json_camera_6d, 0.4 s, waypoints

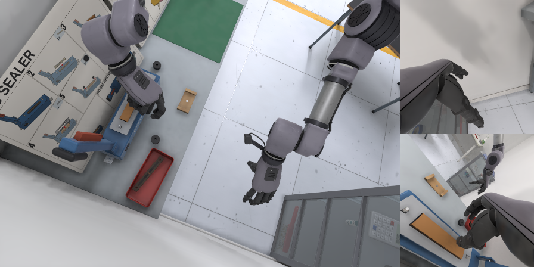R -157 -71 707, -28 55 79, 92 38 6, 51, tips 15 13 125, 23 79 126, 5 79 126, -11 41 61, -27 38 55. L 157 153 807, -18 27 95, 10 -95 29, 96, tips 15 12 123, 26 -105 124, 5 -106 125, -16 -106 122, -40 -102 103. Base. Camera 774, 18 -27 -95
{"right": {"position": [-0.157, -0.071, 0.707], "rotation": [0.267, -0.744, 0.613, 0.923, 0.381, 0.060], "gripper": 0.051, "thumb": [0.015, 0.013, 0.125], "index": [0.023, 0.079, 0.126], "middle": [0.005, 0.079, 0.126], "ring": [-0.011, 0.041, 0.061], "little": [-0.027, 0.038, 0.055]}, "left": {"position": [0.157, 0.153, 0.807], "rotation": [-0.979, -0.146, -0.140, 0.099, -0.951, 0.293], "gripper": 0.096, "thumb": [0.015, 0.012, 0.123], "index": [0.026, -0.105, 0.124], "middle": [0.005, -0.106, 0.125], "ring": [-0.016, -0.106, 0.122], "little": [-0.040, -0.102, 0.103]}, "base": [0.000, 0.000, 0.000]}

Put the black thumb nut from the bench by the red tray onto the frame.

{"right": {"position": [-0.124, -0.012, 0.737], "rotation": [0.245, -0.673, 0.698, 0.922, 0.384, 0.046], "gripper": 0.050, "thumb": [0.015, 0.013, 0.125], "index": [0.023, 0.079, 0.125], "middle": [0.005, 0.079, 0.125], "ring": [-0.011, 0.040, 0.066], "little": [-0.027, 0.037, 0.059]}, "left": {"position": [0.157, 0.154, 0.807], "rotation": [-0.979, -0.145, -0.140, 0.099, -0.951, 0.294], "gripper": 0.096, "thumb": [0.015, 0.012, 0.123], "index": [0.026, -0.105, 0.124], "middle": [0.005, -0.106, 0.125], "ring": [-0.016, -0.106, 0.122], "little": [-0.040, -0.102, 0.103]}, "base": [0.000, 0.000, 0.000]}
